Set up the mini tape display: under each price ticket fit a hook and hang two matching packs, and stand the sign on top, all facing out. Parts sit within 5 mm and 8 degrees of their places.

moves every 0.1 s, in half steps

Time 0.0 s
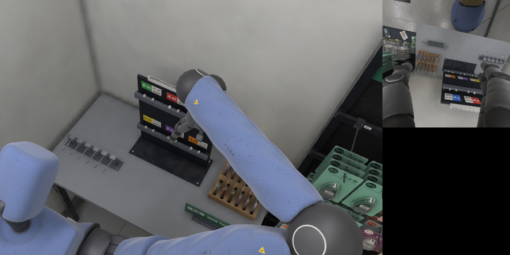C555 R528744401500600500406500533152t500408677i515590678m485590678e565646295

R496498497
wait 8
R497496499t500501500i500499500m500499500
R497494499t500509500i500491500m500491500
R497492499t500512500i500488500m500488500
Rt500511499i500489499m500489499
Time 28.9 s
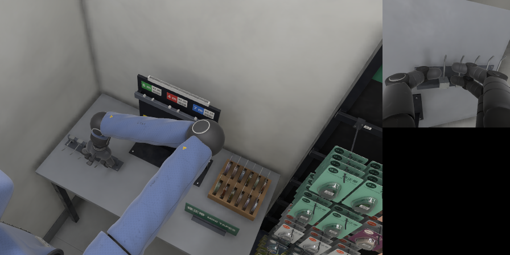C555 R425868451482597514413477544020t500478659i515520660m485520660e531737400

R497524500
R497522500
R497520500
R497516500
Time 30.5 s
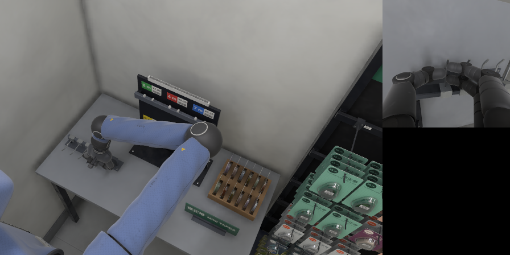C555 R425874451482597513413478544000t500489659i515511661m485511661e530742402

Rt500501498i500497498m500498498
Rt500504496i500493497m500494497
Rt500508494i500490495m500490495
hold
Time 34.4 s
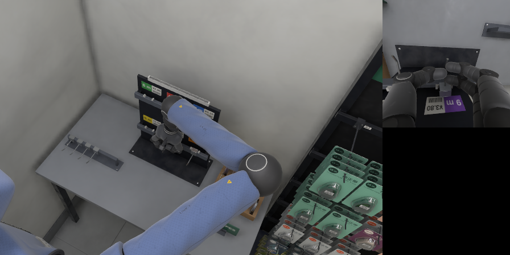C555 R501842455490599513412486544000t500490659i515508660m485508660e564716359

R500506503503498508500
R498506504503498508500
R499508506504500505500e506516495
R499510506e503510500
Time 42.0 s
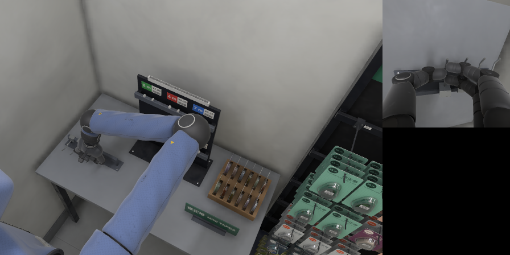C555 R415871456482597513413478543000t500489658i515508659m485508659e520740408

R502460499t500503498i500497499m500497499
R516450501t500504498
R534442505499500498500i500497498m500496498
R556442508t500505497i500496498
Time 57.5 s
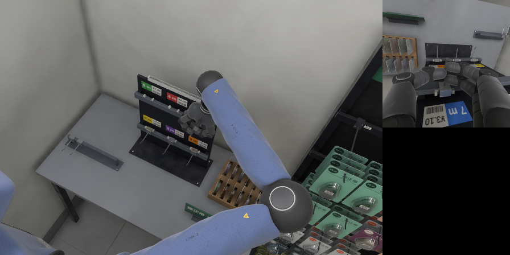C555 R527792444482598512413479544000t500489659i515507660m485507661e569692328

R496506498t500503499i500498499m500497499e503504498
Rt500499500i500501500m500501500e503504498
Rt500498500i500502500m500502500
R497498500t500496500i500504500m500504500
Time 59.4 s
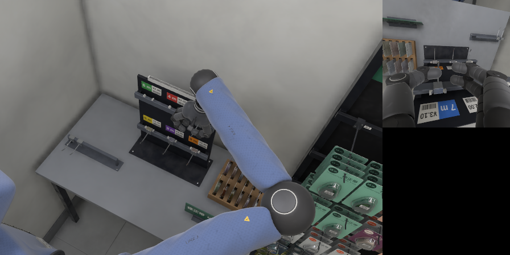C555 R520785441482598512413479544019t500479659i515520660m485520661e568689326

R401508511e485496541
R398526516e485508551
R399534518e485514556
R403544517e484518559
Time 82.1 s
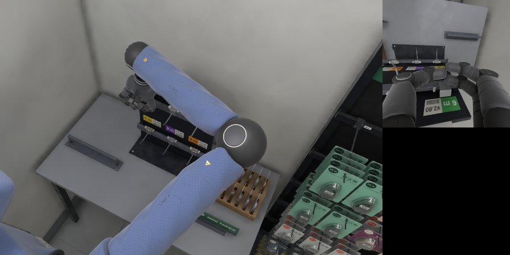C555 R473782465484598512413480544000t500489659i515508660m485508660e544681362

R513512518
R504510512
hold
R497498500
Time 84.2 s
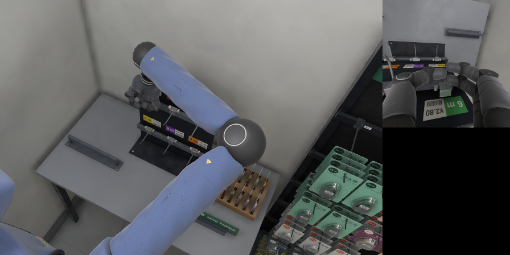C555 R476788471482598512413478544000t500489659i515508660m485508660e545685365

R498510504
R498514501e502506503
R500516500
R499516498
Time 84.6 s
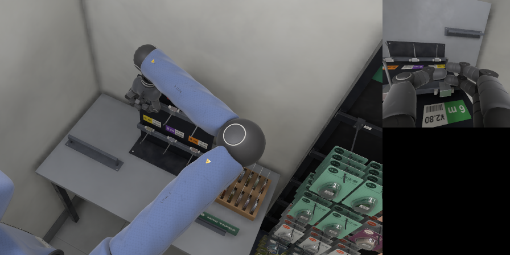C555 R476791471482598512413478544000t500489659i515508660m485508660e545686366

R497516500t500508495i500493496m500493496
R496510498t500503499i500498499m500498499
Rt500499500i500501500m500501500
Rt500498500i500502500m500502500
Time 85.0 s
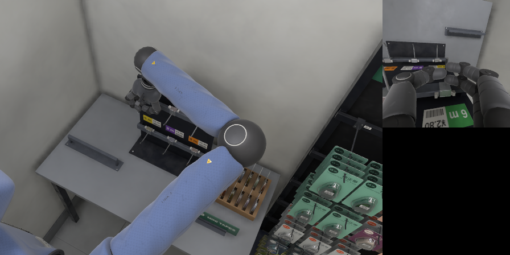C555 R476793470482598512413478544000t500489659i515508660m485508660e546688366

Rt500496500i500504500m500504500
R497498500t500495500i500505500m500505500
Rt500490500i500511500m500511500
Rt500493500i500509500m500509500
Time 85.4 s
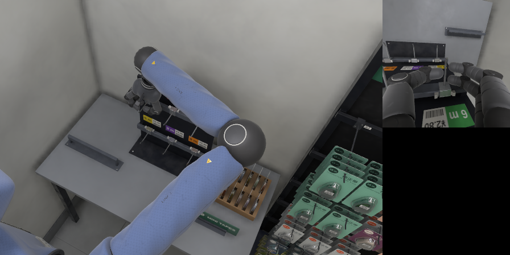C555 R476793471482598512413478544013t500481659i515516660m485516660e546688366

hold
hold
hold
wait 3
R496482491
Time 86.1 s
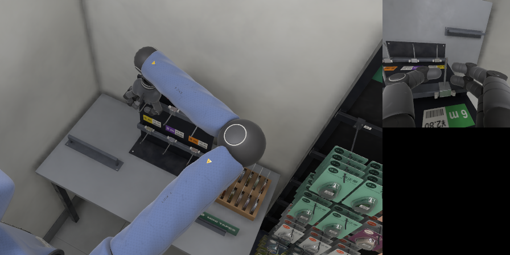C555 R476793471482598512413478544020t500478659i515520660m485520660e546688366

R498466481500498500500t500497500i500503500m500503500
R512454469500492497500t500488502i500512500m500512500
R529450458500482497500t500484505i500520509m500520509
R549450449499472496500t500481514i500519516m500519516e515466446
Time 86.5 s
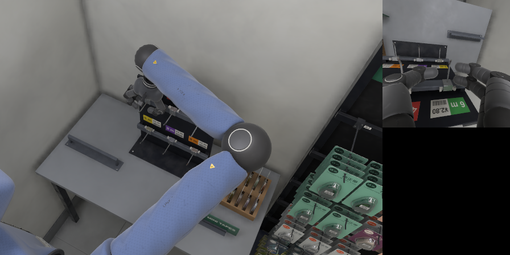C555 R479784464482598511410479538040t500468661i515531663m485531663e548683359

R563458443496466495500t500477515i500523515m500523515e514466445
R573468443496464495500e517474445
R579480446498464494500e517480445
R587488445497464492500t500496502e516484448
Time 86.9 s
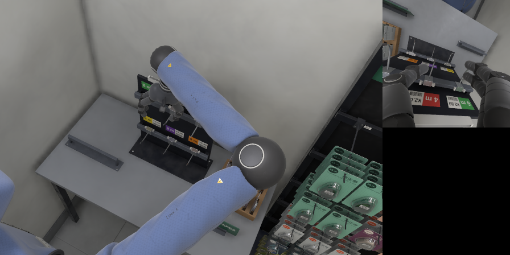C555 R496778452483598506402483512085t500446677i515553678m485553678e552676345

R589496446497464492500t500499499e515488454
R590504450497464492500t500500499e515492456
R591512452497466492500e514496462
R592520456497466492500e515500466
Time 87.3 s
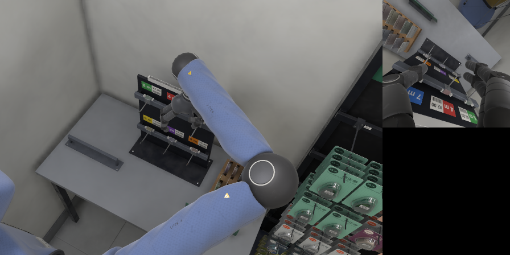C555 R517779440487599501402487485086t500445676i515553678m485553678e556674334

R593524461498468494500e516504471
R593530464498470494500e515508476
R592534466498470494500e514510479
R593538468498470491500
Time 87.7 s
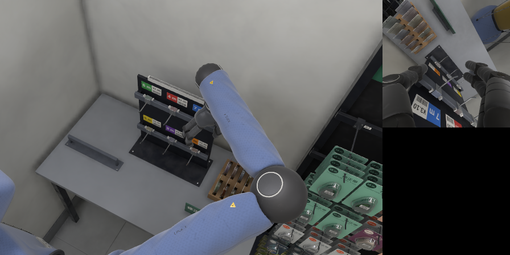C555 R538786432490599497408490462086t500445676i515553678m485553678e560676327

R592540469500470493500
R590542473500472493500
R589546476498472494500e510516497
R590548480500472493500e518532501
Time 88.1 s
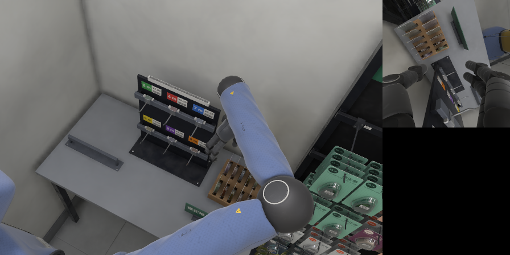C555 R559796426495600495419493442086t500445676i515553678m485553678e563679324

R587548483500472493500e530552497
R587554483500474493500e525546504
R588556487500474493500e525550506
R586556491500474493500e528558507
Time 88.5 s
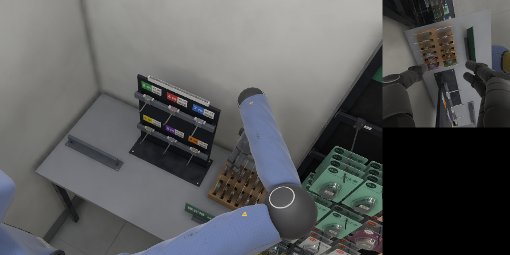C555 R577807423499600494430495428086t500445676i515553678m485553678e568689323

R584556492501474494500e524556509
R585558494501474494500e526564511
R583560498500474493500e522562516
R583564501500474493500e520564520
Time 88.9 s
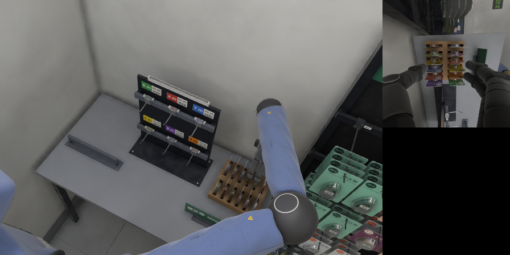C555 R599823421504600493448496414086t500445676i515553678m485553678e573701324

R579560506501476494500e517564520
R571558505501478494500e514562519
R558552504501482494500e515564516
R532544503502490496500e511550512
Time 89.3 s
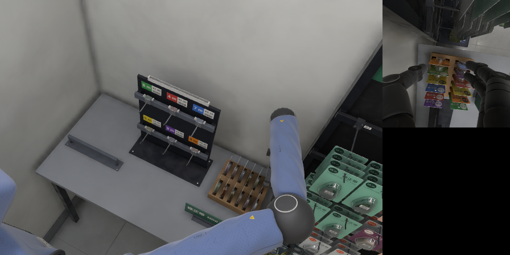C555 R615836422507600494463497407086t500445676i515553678m485553678e577713328

R511534502502496496500e507536510
R498520501e503522508
R496508501e502516509
R496502501
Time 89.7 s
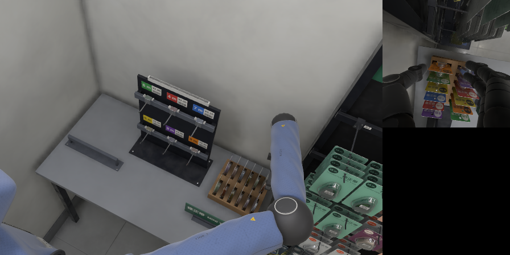C555 R617842422509599494465498406086t500445676i515553678m485553678e578717328

hold
hold
hold
R500512497
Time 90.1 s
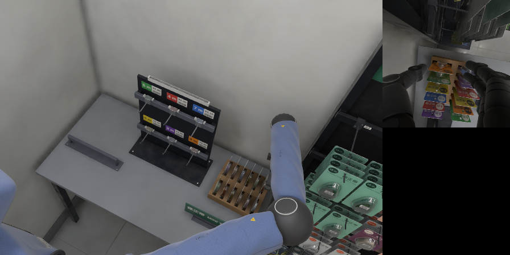C555 R617842422509599495465498406086t500445676i515553678m485553678e578717328

R504528495e508538507
R507546492e512558503
R509558488e509552506
R510562487
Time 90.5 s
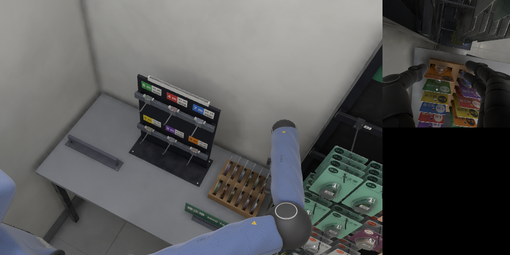C555 R619851421509599494465498406086t500445676i515553678m485553678e580726328

R510556490501500502500e506550508
R510554493e508562504
R510554493
R505548494
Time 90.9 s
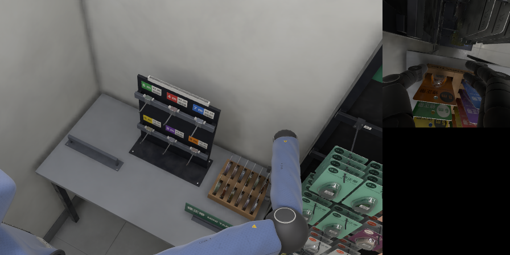C555 R622866419507600494465497406086t500445676i515553678m485553678e581736329

R500540497
R499534498
R496532498
R491522504
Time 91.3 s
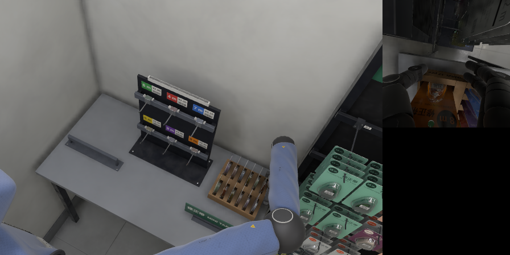C555 R622875418508600494465497406086t500445676i515553678m485553678e581741330

R485512506
R479502508
R479498508
R477496510t500500501
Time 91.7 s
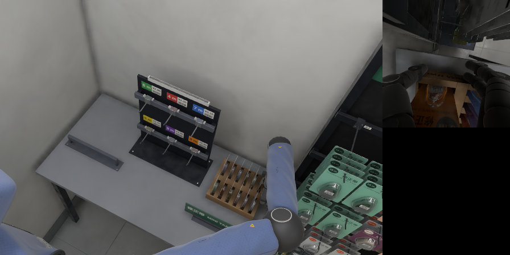C555 R619877420508600495465498406086t500445676i515553678m485554678e581742331

R477496510
R480496510
R480496510
R477496510m500501501
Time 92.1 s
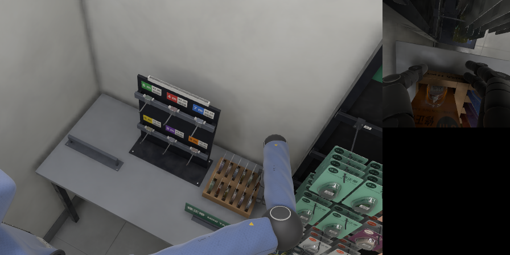C555 R615877422508600495465498406087t500445677i515553678m485554678e580742333

R479496508
R491492502
R505486496t500499500
R508474494
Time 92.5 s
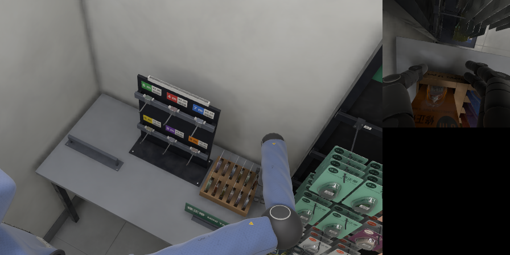C555 R613876423508600495465498406087t500445677i515553678m485555679e580741333

R502462496t500500499m500499499
R499460498
R499468498
R499480498
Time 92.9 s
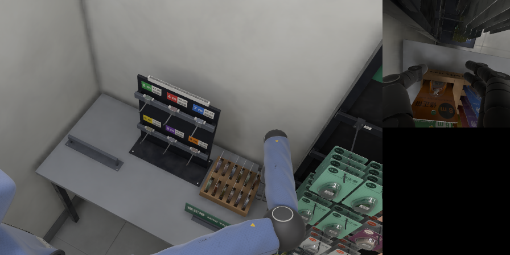C555 R614869423508600495465498406087t500445676i515553678m485554678e581738331

hold
hold
R498480497
R494460495e499484498
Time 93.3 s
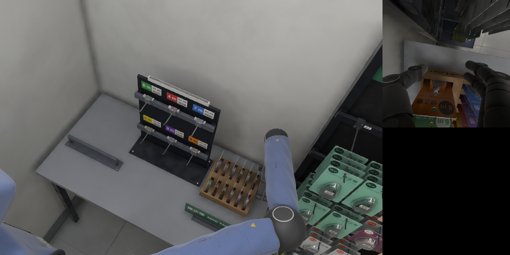C555 R614867423508600495465498406087t500445676i515553678m485554678e581737330

R483438488503500508500e504472475
R472426476509498516500
R457420462511496522500
R445424453511498524500
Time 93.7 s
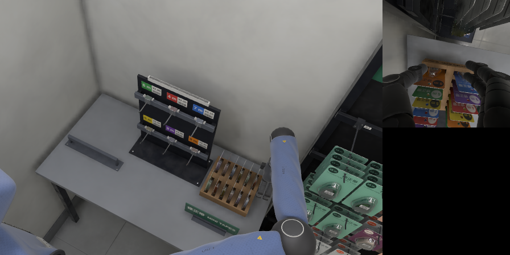C555 R610855419501600499466500406087t500445676i515553678m485554678e583730317

R436428451512498526500
R433436450513496528500
R447454459513496528500
R465476473512496526500
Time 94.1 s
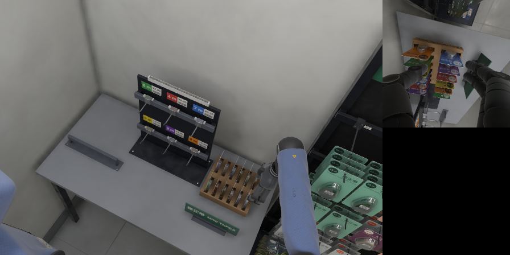C555 R595839408480598510468503405087t500445676i515554678m485554678e586731296

R482506486506498518500
R494524495e501510502
R497520502
R497508500
